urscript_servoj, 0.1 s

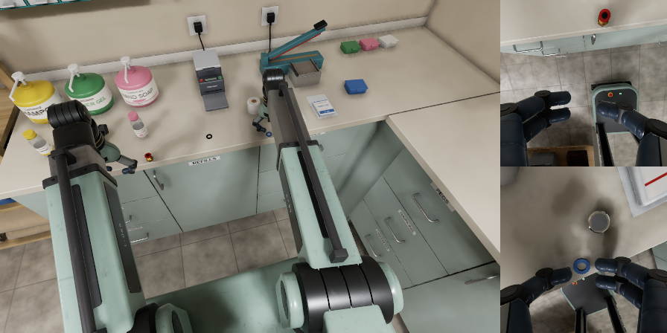R joints 8 86 191 -1 -87 106, 651 -263 13, -1 -2 -100, -41 -91 2, 26, tips 0 -23 130, 12 21 130, -12 21 130. L joints 10 100 32 -1 -95 70, 510 254 133, 9 3 -100, -16 -99 -5, 30, tips 0 24 129, 12 -23 130, -12 -23 131. Torso joints 687. Camera 29 -18 746, 54 -14 -83, -26 -97 0
servoj([0.1476, 1.5060, 0.191, -0.0166, -1.5126, 1.8432]) # right
rq_move(202) # right
set_thumb([0.000, -0.023, 0.130]) # right
set_index([0.012, 0.021, 0.130]) # right
set_middle([-0.012, 0.021, 0.130]) # right
servoj([0.1724, 1.7479, 0.032, -0.0172, -1.6578, 1.2298]) # left
rq_move(194) # left
set_thumb([0.000, 0.024, 0.129]) # left
set_index([0.012, -0.023, 0.130]) # left
set_middle([-0.012, -0.023, 0.131]) # left
set_torso([0.687])

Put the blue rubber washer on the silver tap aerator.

servoj([0.1455, 1.4927, 0.190, -0.0176, -1.4911, 1.8370]) # right
rq_move(201) # right
set_thumb([0.000, -0.022, 0.130]) # right
set_index([0.012, 0.022, 0.131]) # right
set_middle([-0.012, 0.022, 0.131]) # right
